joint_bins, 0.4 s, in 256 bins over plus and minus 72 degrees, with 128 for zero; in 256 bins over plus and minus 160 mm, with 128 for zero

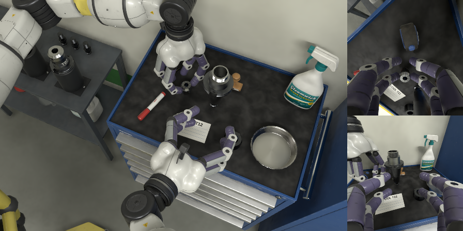R joints 119 9 -118 116 18 -56 -153, 737 192 1097, 78 55 -29, 58 -82 0, 92, tips 29 -59 235, 29 59 234, -29 59 234, -29 -59 234. L joints 93 51 -79 90 -84 100 51, 747 436 1005, 1 -8 -100, 98 18 0, 22, tips 29 25 233, 29 -23 233, -29 -30 235, -29 30 236. Torso joints 583. Camera 512 -135 1987, 14 41 -90, 94 -35 -1

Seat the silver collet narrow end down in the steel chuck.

127 125 128 126 128 124 129 116 128 128 128 128 128 128 128 128 128 128 128 128 136 125 132 122 132 138 127 35 128 128 128 128 128 128 128 128 128 128 128 128 128
